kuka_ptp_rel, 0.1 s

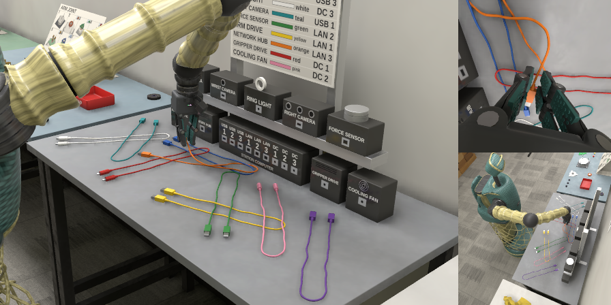R joints 117 20 46 101 -66 -49 -3, 737 -7 77, 3 9 -100, -92 39 1, 15. Torso joints 643. Camera -379 -1265 751, 66 64 -39, 70 -71 1

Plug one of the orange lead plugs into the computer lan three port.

PTP_REL {A1 1.13, A2 0.73, A3 -1.67, A4 0.62, A5 -0.14, A6 0.88, A7 5.53}
GRIP(0.3)
SET_torso({t1 -1.0})
